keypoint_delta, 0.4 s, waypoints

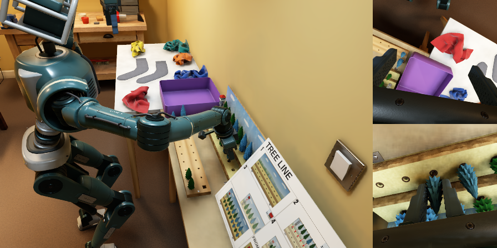R 198 705 734, 31 95 6, -19 0 98, 23. L -292 312 1053, 0 100 0, -43 0 90, 110. Base. Camera 758, 2 61 80, 100 -3 0

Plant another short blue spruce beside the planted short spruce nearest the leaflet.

R500513500499500505501500496 L500500500 B500500500
